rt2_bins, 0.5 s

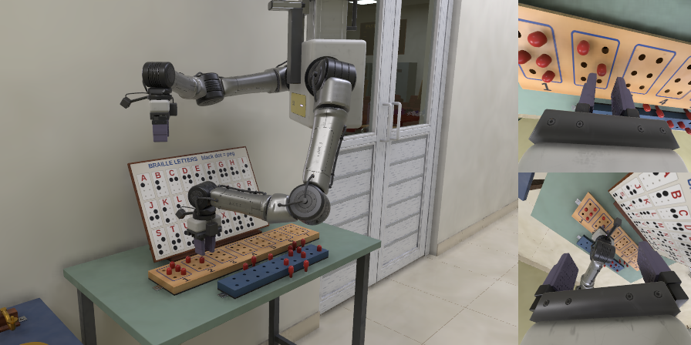R 541 177 397, 0 0 -100, 0 -100 0, 94. L 423 205 46, 0 0 -100, -82 -57 0, 26. Base. Camera 457 1499 581, -15 -96 -22, -99 15 1

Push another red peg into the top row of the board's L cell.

0 128 128 128 128 128 128 0 60 152 132 128 128 128 183 128 128 128
